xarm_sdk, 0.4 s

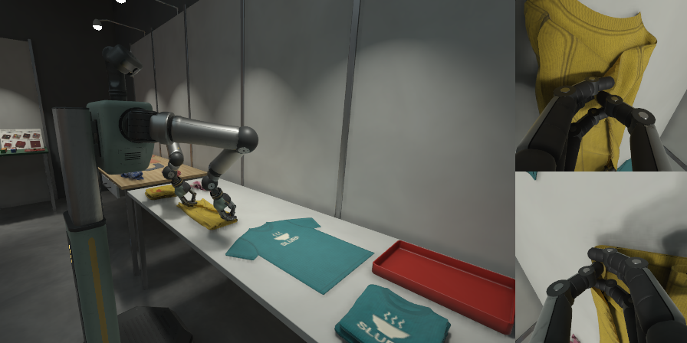R 476 -185 31, 52 0 -85, -85 1 -52, 0, tips 0 -5 144, 23 -7 141, 0 12 148, -23 -7 142. L 418 118 34, 52 0 -85, 85 -1 52, 0, tips 0 3 142, 23 7 141, 0 -13 149, -23 10 141. Base. Camera -231 -1149 533, 66 72 -22, 74 -67 1
right.set_servo_cartesian([476.3, -184.7, 30.6, -148.5, 0.1, -90.5])
right.set_gripper_position(0)
right.move_thumb(0.0, -5.1, 143.8)
right.move_index(23.0, -7.0, 141.4)
right.move_middle(0.0, 12.0, 148.0)
right.move_ring(-23.0, -7.1, 141.8)
left.set_servo_cartesian([418.2, 118.0, 34.3, 148.4, -0.1, 89.3])
left.set_gripper_position(0)
left.move_thumb(0.0, 2.9, 142.3)
left.move_index(23.0, 6.9, 141.0)
left.move_middle(0.0, -13.0, 148.9)
left.move_ring(-23.0, 10.5, 141.2)
base.move(0.0, 0.0, 0.0)

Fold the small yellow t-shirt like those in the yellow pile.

right.set_servo_cartesian([474.8, -185.0, 30.9, -151.2, 0.1, -90.0])
right.set_gripper_position(183)
right.move_thumb(0.0, -24.6, 144.8)
right.move_index(23.0, 18.5, 146.1)
right.move_middle(0.0, 23.2, 146.2)
right.move_ring(-23.0, 22.8, 146.3)
left.set_servo_cartesian([416.6, 118.0, 34.3, 151.1, -0.2, 89.3])
left.set_gripper_position(183)
left.move_thumb(0.0, 24.5, 145.1)
left.move_index(23.0, -18.7, 146.2)
left.move_middle(0.0, -23.1, 146.5)
left.move_ring(-23.0, -17.0, 146.3)
